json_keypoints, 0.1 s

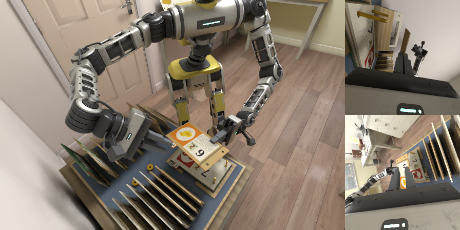R 527 -311 248, 18 74 -65, 33 -67 -67, 15. L 470 -132 112, 42 -89 18, -6 18 98, 1. Base. Camera 804 -340 642, -69 14 -71, 28 96 -7
{"right": {"points": [504.5, -400.1, 325.2, 520.8, -299.7, 259.3, 532.5, -322.8, 236.1]}, "left": {"points": [419.4, -25.5, 90.4, 469.2, -130.2, 122.9, 470.4, -134.0, 101.9]}, "base": [0.0, 0.0, 0.000]}

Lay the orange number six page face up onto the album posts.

{"right": {"points": [505.5, -405.1, 330.7, 528.8, -312.6, 255.8, 543.0, -338.0, 236.9]}, "left": {"points": [418.8, -22.9, 81.6, 477.8, -126.0, 101.6, 478.4, -127.5, 81.6]}, "base": [0.0, -0.1, 0.000]}
